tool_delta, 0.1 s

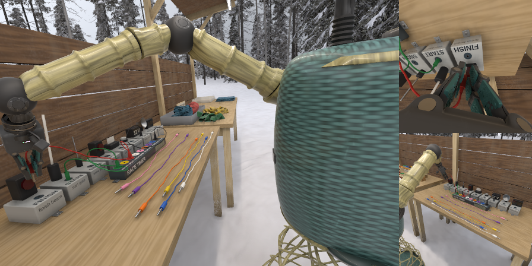R -513 204 527, -35 89 28, -64 -1 -76, 12. Base. Camera 368, -2 26 97, 100 9 0

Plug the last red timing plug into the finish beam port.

R512500523500498497488
